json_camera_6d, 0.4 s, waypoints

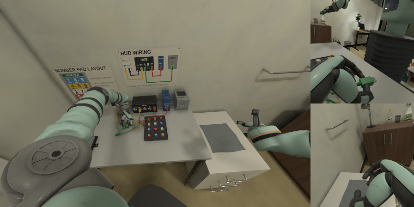R 431 92 507, -9 -11 99, 99 13 10, 18, tips 14 18 90, 14 60 91, 5 37 62. L -192 156 655, -27 94 -19, -93 -21 30, 6, tips 15 -24 91, 15 -48 94, 5 -38 53. Base. Head 32 38. Camera 631, -4 -74 -67
{"right": {"position": [0.431, 0.092, 0.507], "rotation": [0.142, -0.986, -0.093, 0.986, 0.132, 0.101], "gripper": 0.018, "thumb": [0.014, 0.018, 0.090], "index": [0.014, 0.060, 0.091], "middle": [0.005, 0.037, 0.062]}, "left": {"position": [-0.192, 0.156, 0.655], "rotation": [-0.245, -0.258, -0.935, -0.930, -0.211, 0.302], "gripper": 0.006, "thumb": [0.015, -0.024, 0.091], "index": [0.015, -0.048, 0.094], "middle": [0.005, -0.038, 0.053]}, "base": [0.000, 0.000, 0.000], "head": [0.559, 0.665]}

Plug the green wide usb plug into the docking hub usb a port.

{"right": {"position": [0.431, 0.093, 0.507], "rotation": [0.143, -0.985, -0.094, 0.986, 0.134, 0.102], "gripper": 0.017, "thumb": [0.014, 0.018, 0.090], "index": [0.014, 0.061, 0.091], "middle": [0.005, 0.037, 0.063]}, "left": {"position": [-0.184, 0.139, 0.673], "rotation": [-0.088, -0.245, -0.965, -0.996, -0.003, 0.092], "gripper": 0.000, "thumb": [0.016, -0.039, 0.083], "index": [0.019, -0.031, 0.082], "middle": [0.005, -0.038, 0.053]}, "base": [0.000, 0.000, -0.001], "head": [0.557, 0.664]}
